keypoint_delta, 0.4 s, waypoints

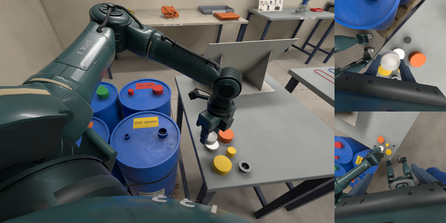R 212 21 242, 0 100 0, 77 0 -64, 110. L 142 410 307, -1 100 0, 80 1 59, 49. Base. Head 40 44. Camera 499, 0 69 72, 100 0 0

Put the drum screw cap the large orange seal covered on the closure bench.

R500500500 L627514489499500482501500519 B500500500
